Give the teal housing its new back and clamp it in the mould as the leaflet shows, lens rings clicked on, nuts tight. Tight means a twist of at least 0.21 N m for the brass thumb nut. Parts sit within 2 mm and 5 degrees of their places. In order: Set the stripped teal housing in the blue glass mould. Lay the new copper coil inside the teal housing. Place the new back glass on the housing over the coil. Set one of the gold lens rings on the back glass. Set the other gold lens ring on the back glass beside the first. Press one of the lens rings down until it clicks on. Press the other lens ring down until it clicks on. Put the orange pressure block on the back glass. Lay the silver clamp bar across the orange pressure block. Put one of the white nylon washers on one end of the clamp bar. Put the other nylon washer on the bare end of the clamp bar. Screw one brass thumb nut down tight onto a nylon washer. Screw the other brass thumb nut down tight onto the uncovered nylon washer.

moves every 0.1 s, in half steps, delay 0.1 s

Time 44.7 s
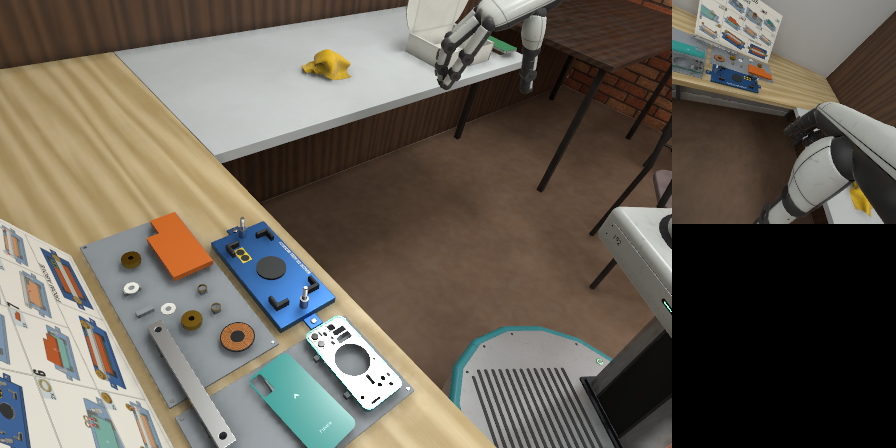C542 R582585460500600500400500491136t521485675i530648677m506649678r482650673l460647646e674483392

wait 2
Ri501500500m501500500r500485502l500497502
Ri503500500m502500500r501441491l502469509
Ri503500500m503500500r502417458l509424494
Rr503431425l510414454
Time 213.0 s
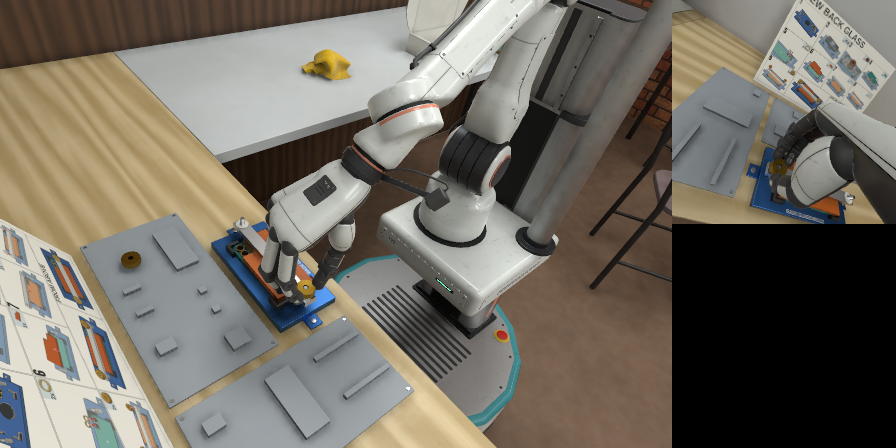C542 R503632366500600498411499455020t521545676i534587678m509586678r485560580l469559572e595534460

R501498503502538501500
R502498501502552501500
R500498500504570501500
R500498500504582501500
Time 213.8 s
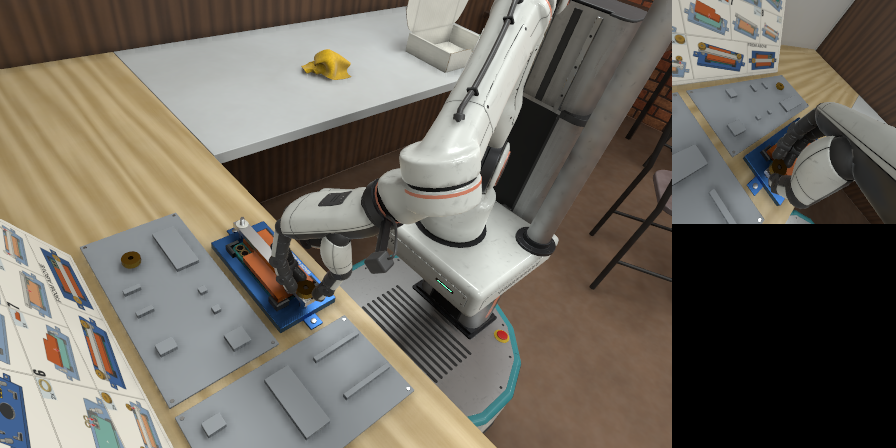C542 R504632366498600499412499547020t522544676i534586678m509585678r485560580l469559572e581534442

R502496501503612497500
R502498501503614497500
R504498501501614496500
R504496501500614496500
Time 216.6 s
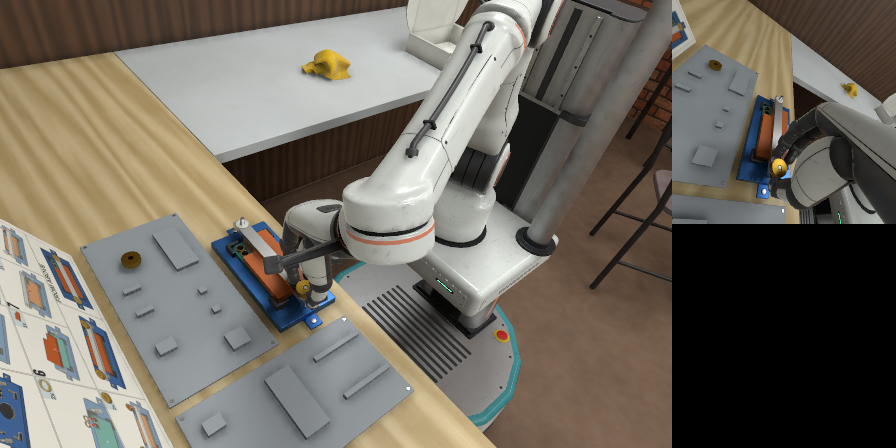C542 R503632366500600502454499589031t520540677i534592678m508593678r486558586l469555578e570539422

R501498503500392500500r499501505l501501504
R502498501497394501500r499500503
R502498501496398500500r500500503l500500502
R503496503496404500500
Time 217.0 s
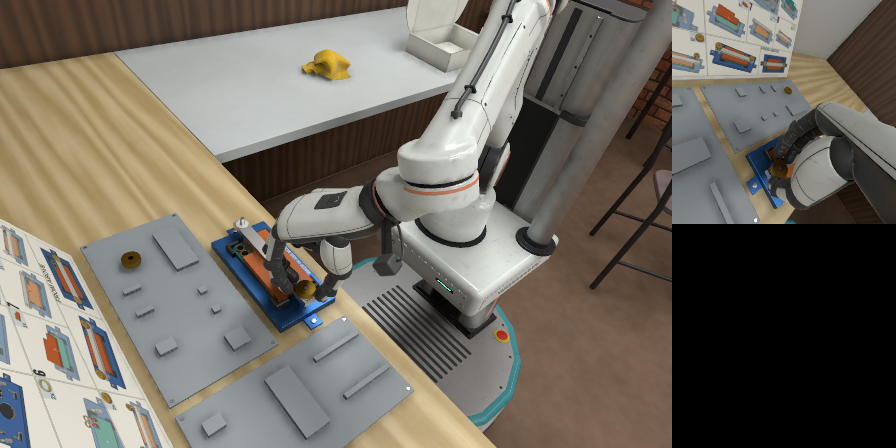C542 R503633366499600501404499528031t521540677i534592678m509593678r486557592l470556583e582533443

R503496503497412501500r500500501l500500501
R501496503496432500500
R499498502496450500500
R500498500496458500500
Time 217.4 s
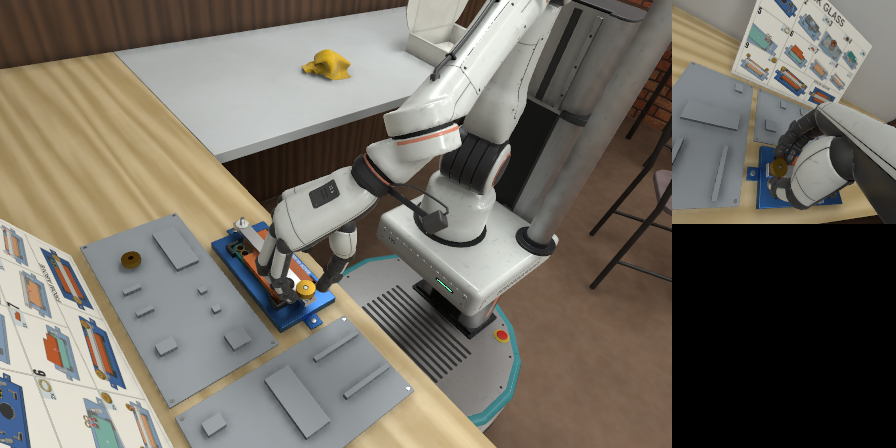C542 R503632366500600501404500471031t521540677i534592678m509593678r486557594l469556584e591534458

R502498501496460500500
R499498502497462501500
R499498502497462501500
R499498502496464500500
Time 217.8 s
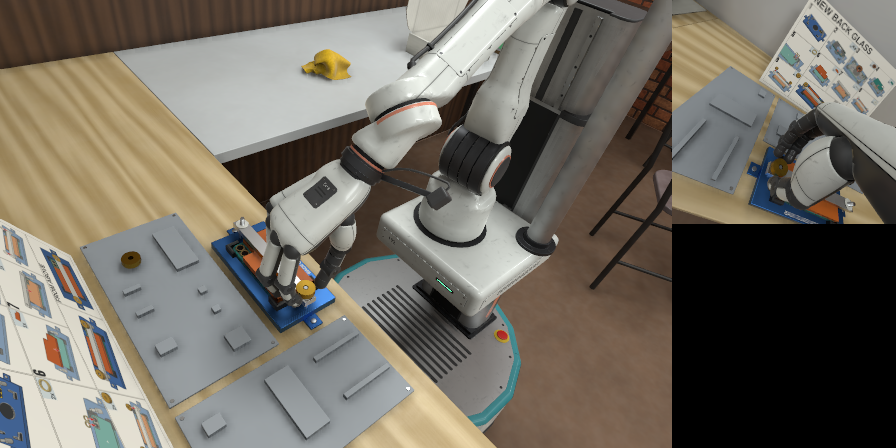C542 R504632366499600500417500444031t521540677i534592678m509593678r486557594l469556584e595534460

R499496502496464499500
R499498502498464499500
R497498501498466499500
R497498501498466499500
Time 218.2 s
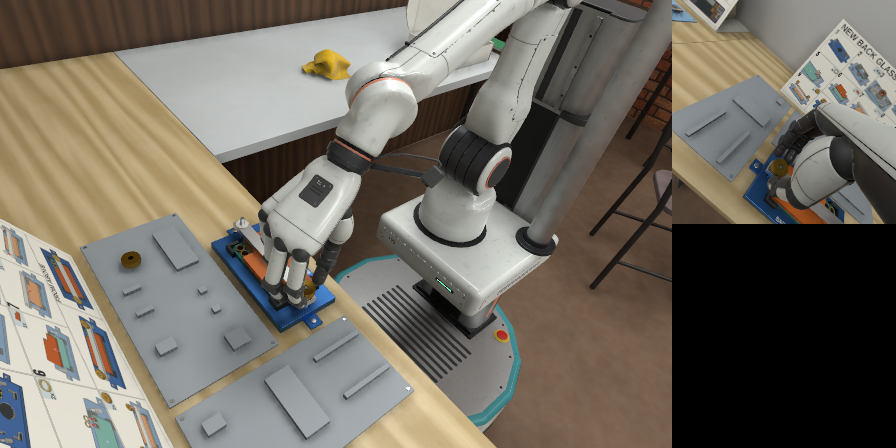C542 R504632366499600500436499423031t521540677i534592678m509593678r486557594l469556584e596534459

R497498501498464499500
R498498499498458499500
R500500500498454499500
R497498501498452499500
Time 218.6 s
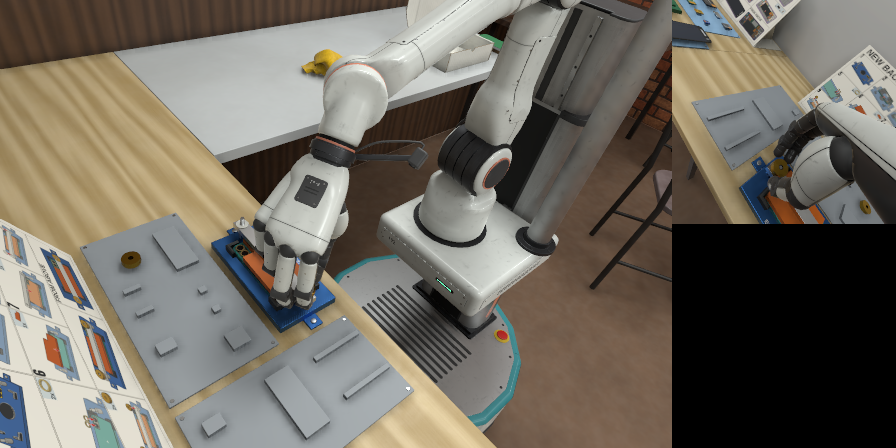C542 R504632366499600500457499410031t521540677i534592678m509593678r486557594l469556584e593533455

R497498501499452497500
R497500501499450497500
R499500502499444497500
R497500501499452497500
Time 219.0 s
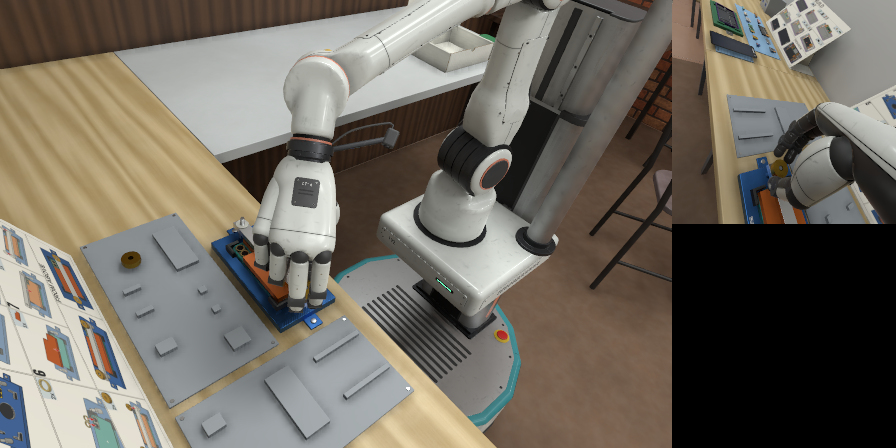C542 R504632366499600499499499400031t521540677i534592678m509593678r486557594l469556584e585533449

R497500501499476497500
hold
R502498501501500498500
hold
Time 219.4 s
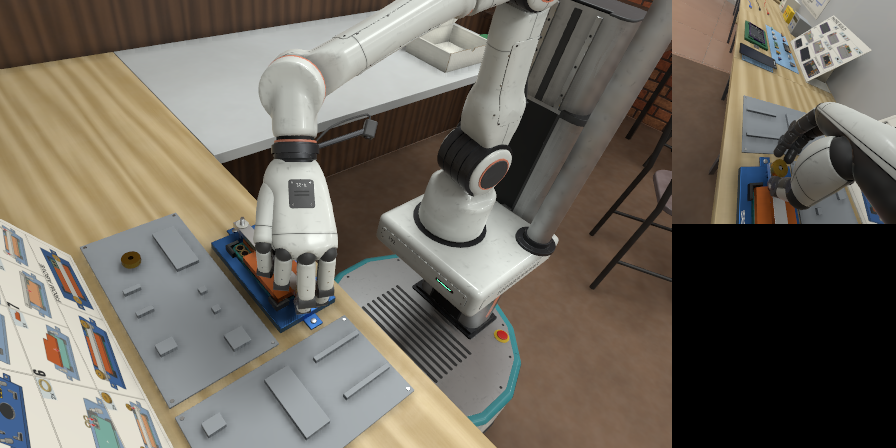C542 R504632366500600498515498401031t521540677i534592678m509593678r486557594l469556584e578533446

hold
R499500502
hold
R497500501
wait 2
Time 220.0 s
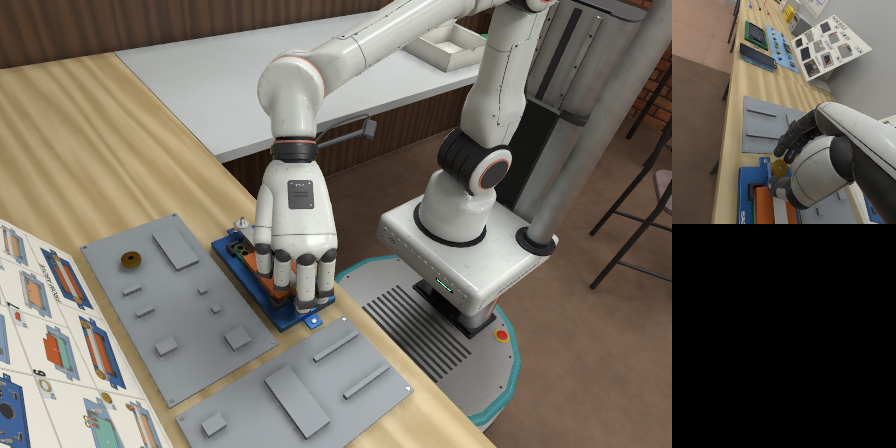C542 R503632366501600499516498401031t521540677i534592678m509593678r486557594l469556584e578534446

hold
Rt500506500i500496500m500495500
hold
Rt500506500i500495500m500494500
R500498500499502502500t500500499i500495500m500494500
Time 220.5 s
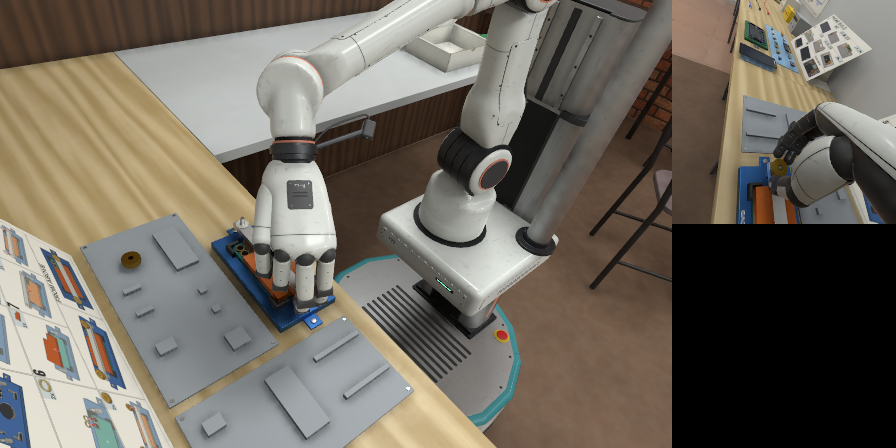C542 R503632366501600499515499401025t521543677i534590678m509589678r486557594l469556584e577534445

Ri500495500m500499499
R502498501500504500500t501509498i499499499m499497498
R501500503500516500500t502520495i499496498m499494497r500500497l501500497
R501498503500528500500t503528492i498492497m499490496r500500496l501501496
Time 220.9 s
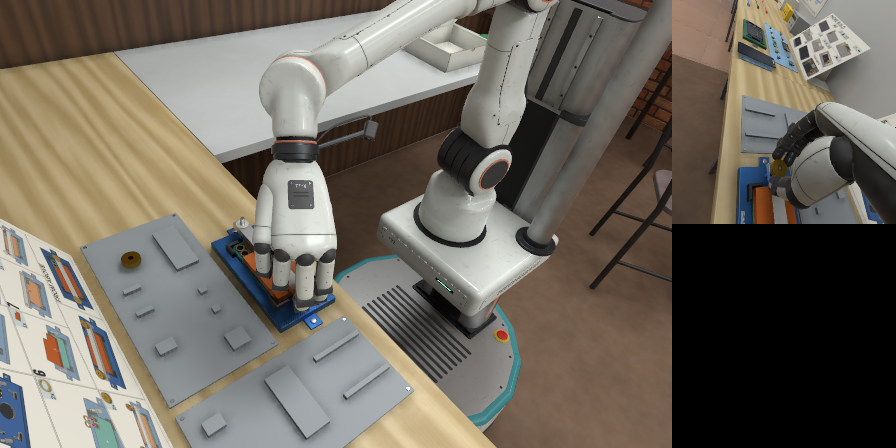C542 R503632366500600498514498401024t521541677i534586678m509587678r486557594l469556584e578533446

R502498501500546500500i498490497m500489496r500500496
R501498498500562500500t504528491i498488496m500487495r500500496l501501496
R501496498499560502500r500500496
R500498500499552504500m499488495r500501496l500501497
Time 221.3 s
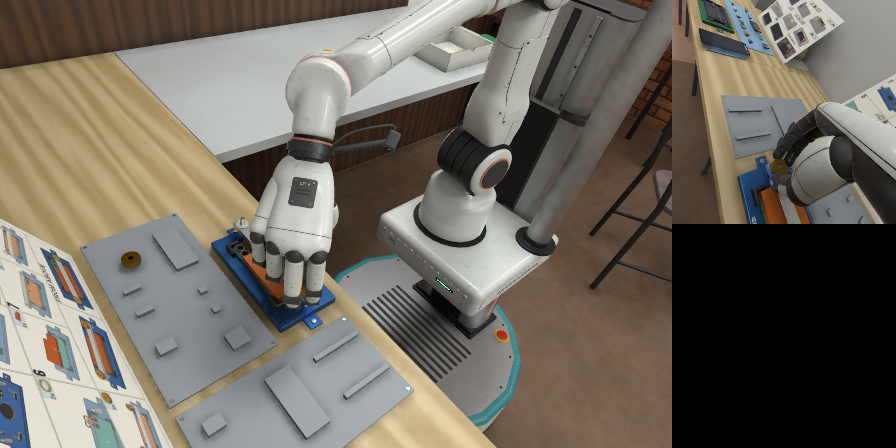C542 R503632366501600499481499402020t520545677i534587678m509586678r486557589l470557580e587533451

R500498500499546502500r500501496l500501497
R500498500499544502500
R498498499499540502500t508527491r500501496l500501497
R498498499501538503500
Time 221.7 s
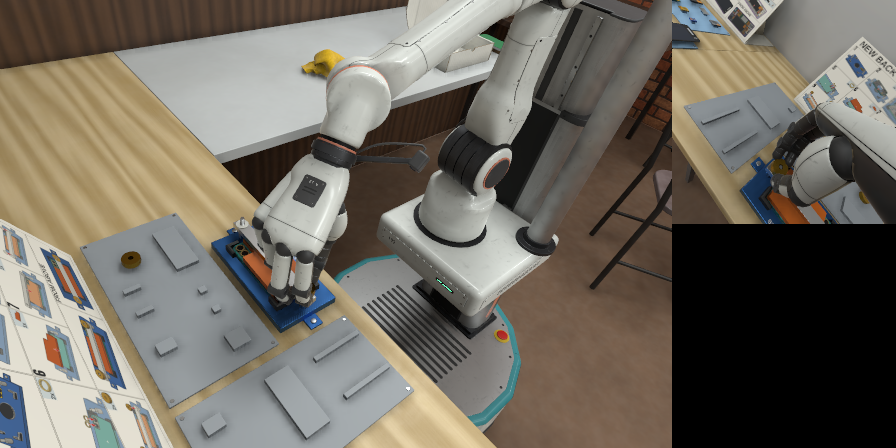C542 R504632366501600499451499413019t518546676i534586677m508586678r486558584l470558576e594534456

R498498499501536503500r499501497l500501497
R498498499501536503500
R498498499499536502500t510527491r499502498
R498498499499538502500
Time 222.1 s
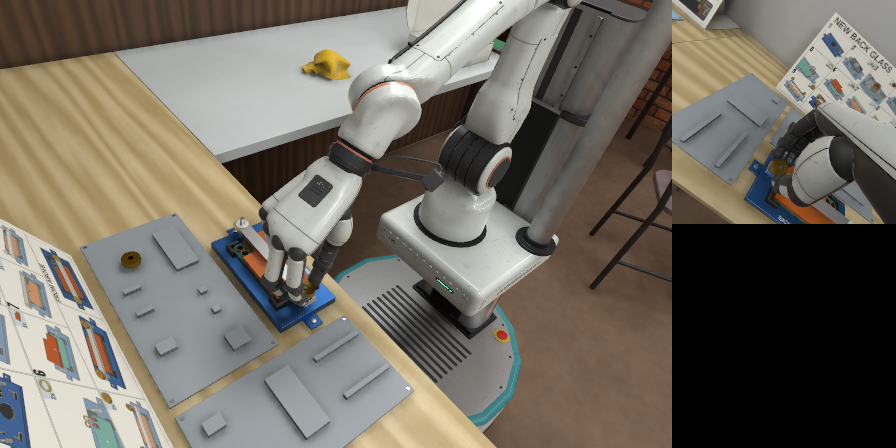C542 R504632366500600499429499430019t517546676i534586677m508586678r486559581l469559573e596534459

R497498501502538501500
R497498501502538501500
R497498501502544501500
R497498501502554501500t511527491
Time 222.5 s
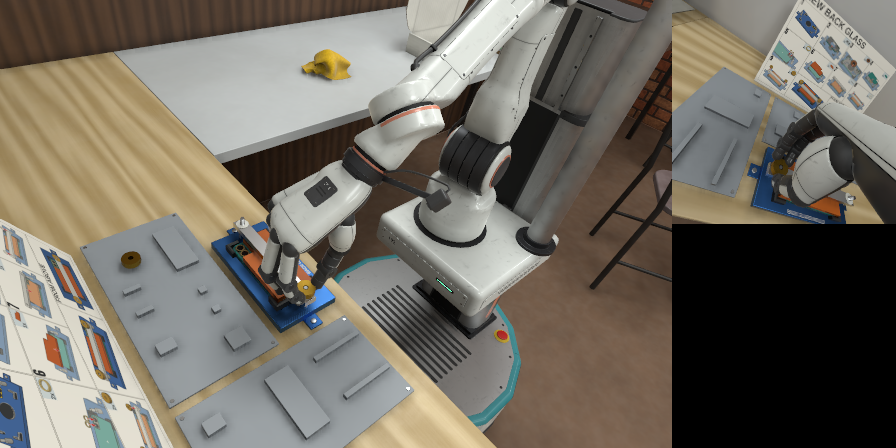C542 R504632366499600498411499455019t517546676i534585677m508587678r485560579l469559572e595534460

R496498500502562501500
R496498500502570501500
R496498500504576501500t514527491i497489496
R496498499504580501500
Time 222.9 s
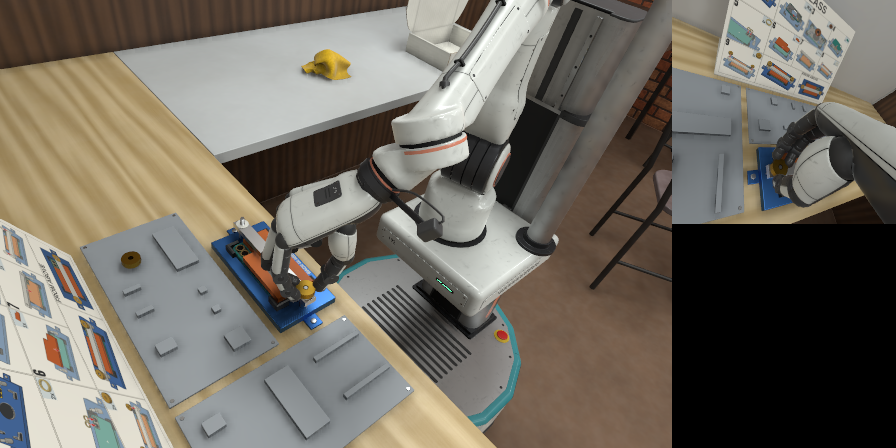C542 R503632366499600499400499497018t515546676i534586677m508585677r485560579l469559572e589533455

R498498495503580499500t517527491i497487496m500493497
R498498495503580499500
R496498494503578499500t510526492i498489497m500494497
R496498494503580499500
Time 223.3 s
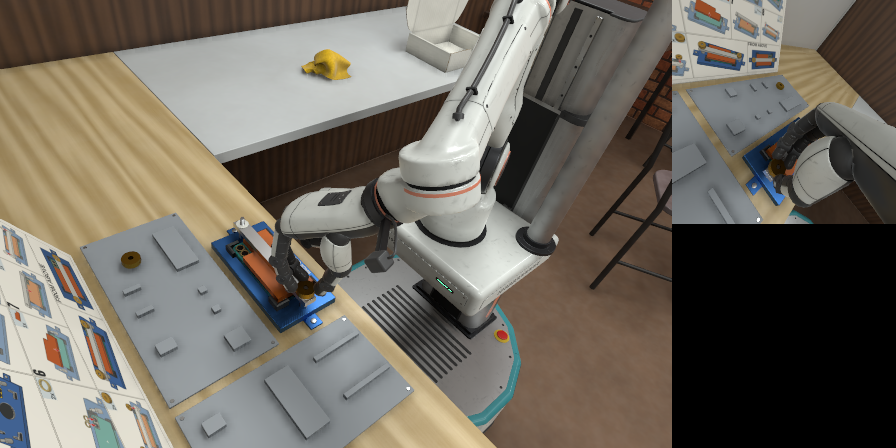C542 R504632367498600500415499553016t514547676i534586678m508582676r485560579l469559572e580534440

R497498497503580499500
R496498499501578498500t516523493i497489496m500492496
R496498499501580498500
R494496498501580498500t516520494m500494497
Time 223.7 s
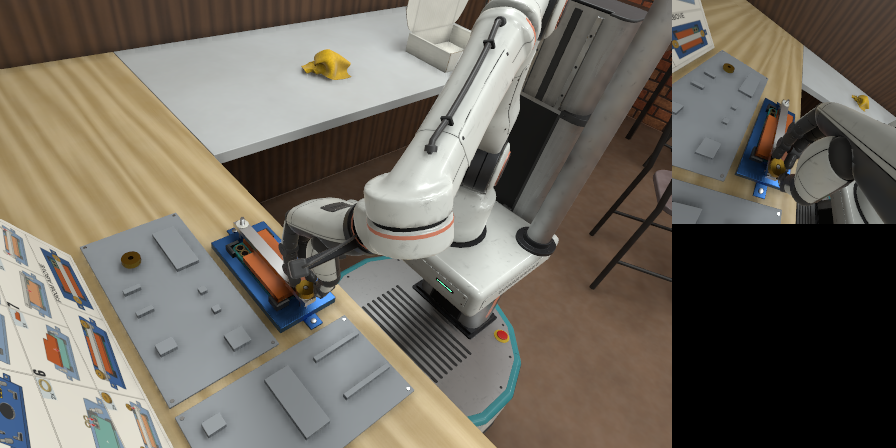C542 R504632367499600501452498588011t508552674i534586678m508582676r485560579l469559572e571538424

R493496497500578500500t516521494i498487496m500494498
R490496498498578499500
R491500501499572497500
R492502503501546498500
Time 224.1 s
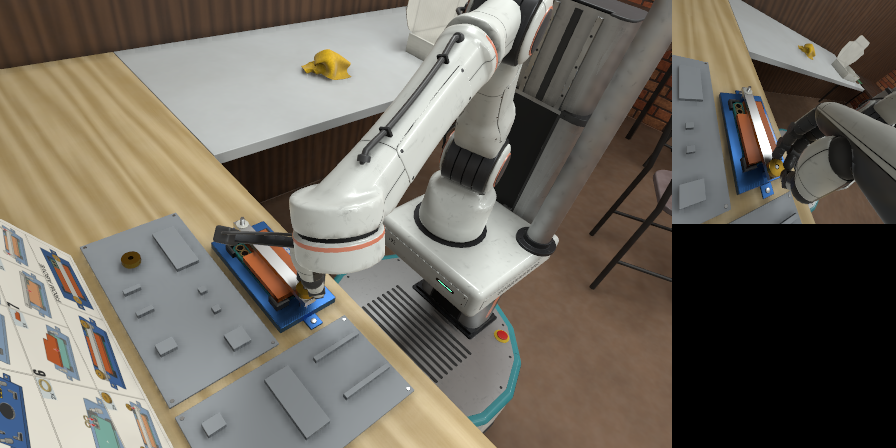C542 R505632366499600501517499599001t508561671i535587678m509580675r485560579l469559572e561544414

R493506502i497487496m499492497
hold
Rm499491497
Rt513511497r500501500
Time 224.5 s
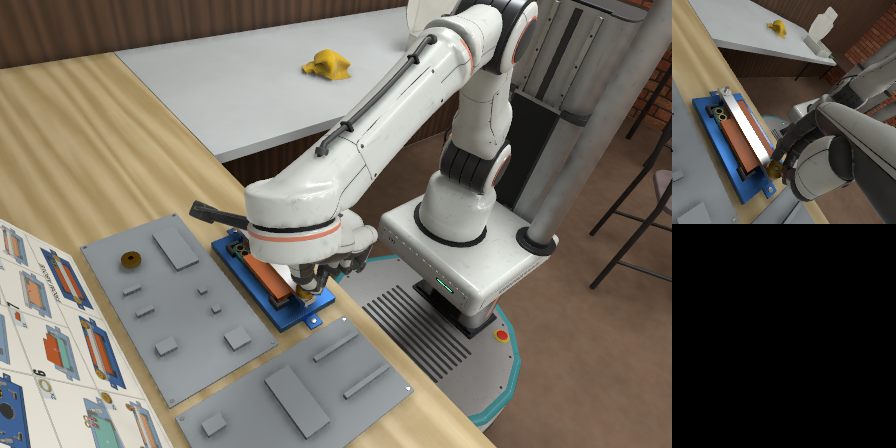C542 R505631366501600502536498593000t509564670i534584678m509580676r485560579l469559572e558546413

Rt511503500i498493497m500496498r500499502l501499502
R493506502500494500500t510489504i499502500m500506501r500498505l501497508
R493506502500476500500t511478506i500508501m500512502r500497511l501498508
R493506502499452502500t512475507i500509501m500511502r500498507l501498509
R494506500499424502500t514472507m500507501
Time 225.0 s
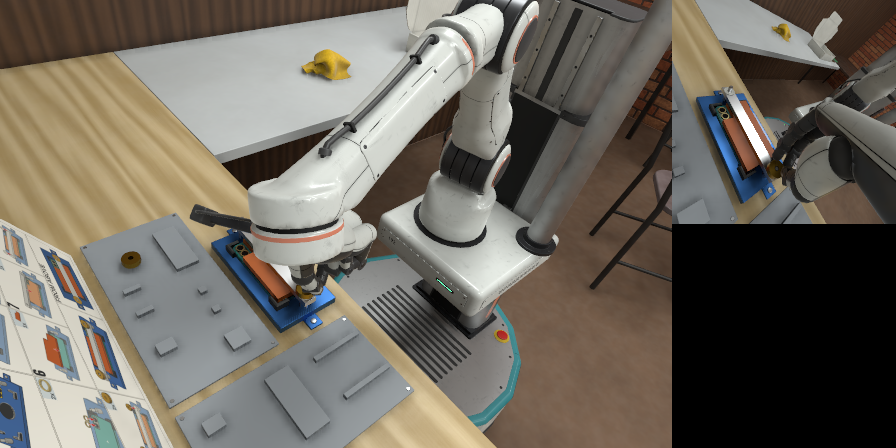C542 R505631366502600501529498596003t509562670i534587678m509586677r486558586l469557578e559546413

R494508500501404503500t512473506i500502500r500500503l501499504
R496512500501394503500t515473506
R500508500502392501500t510486502r500500503l500500501
R502496501500392500500t501504500r500500502
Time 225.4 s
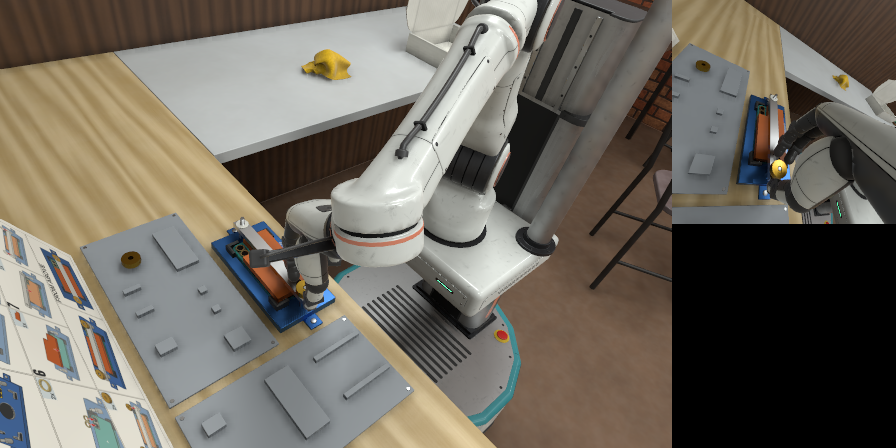C542 R503632366500600501473499596035t521536677i534593678m509592678r486557591l470556584e569539422

R501496503499392502500t496510499
R500498504497398501500t495510499r500500501
R503498503497402501500
R503498503497410501500
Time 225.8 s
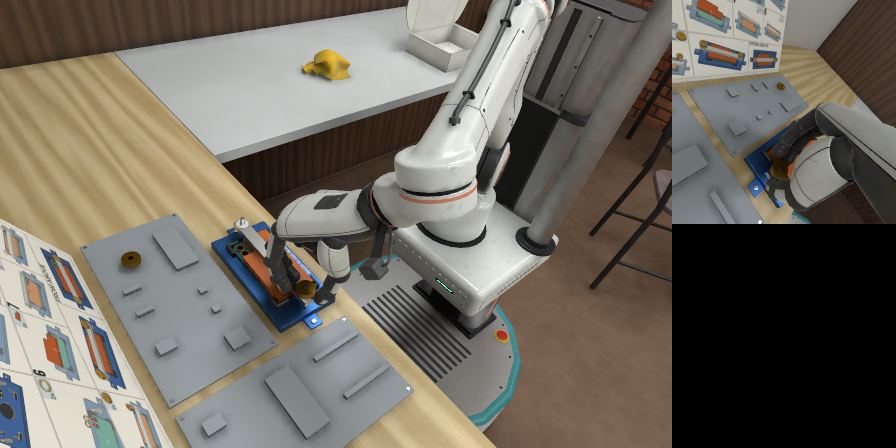C542 R503633366500600501408499539034t523538677i534593678m509593678r486557593l470556585e582534442

R503498503497418501500
R501498503496426500500t499501500
R501496503496440500500
R499496502497454501500
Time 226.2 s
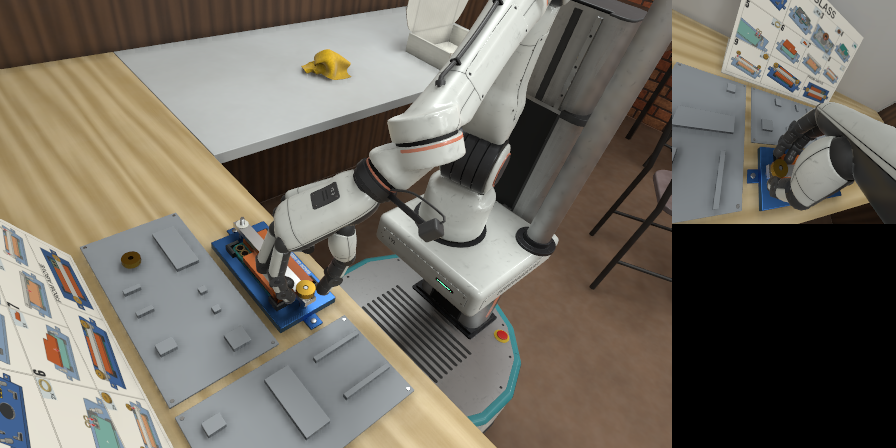C542 R503633366500600501403500477032t522539677i534593678m509593678r486557594l470556585e591534457

R501498503497460501500
R501498503497462501500
R499498504497464501500
R499498504498464499500
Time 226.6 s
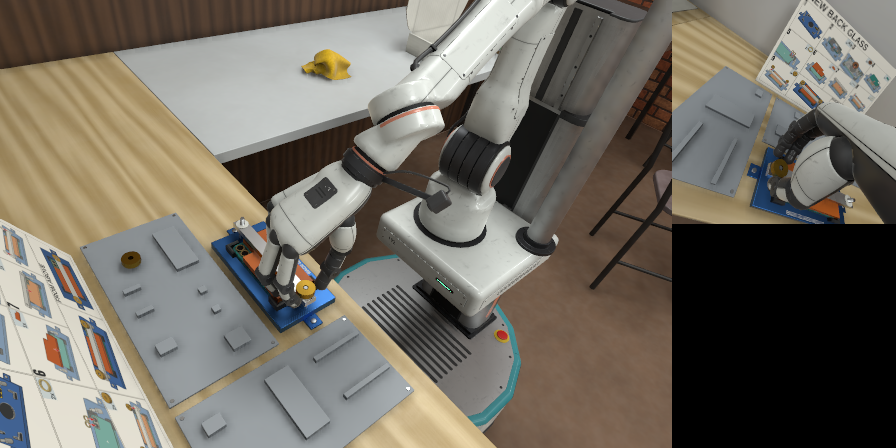C542 R504632366499600500415499447031t521540677i534593678m509593678r486557594l470556585e595534460

R499500502498464499500
R499500502498464499500
R499500502498464499500
R499498502498464499500
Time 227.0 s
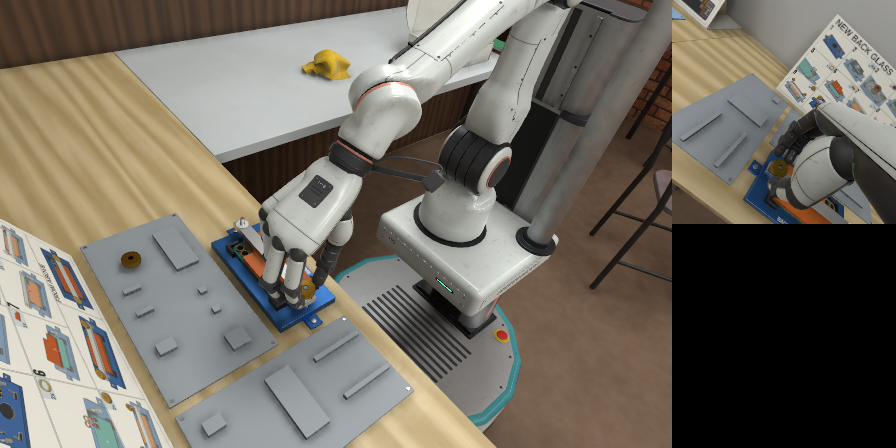C542 R503632366499600499430499429031t521540677i534593678m509593678r486557594l470556585e596534459

R499498502498466499500
R499498502498462499500
R499500502500456500500
R500500500498450499500
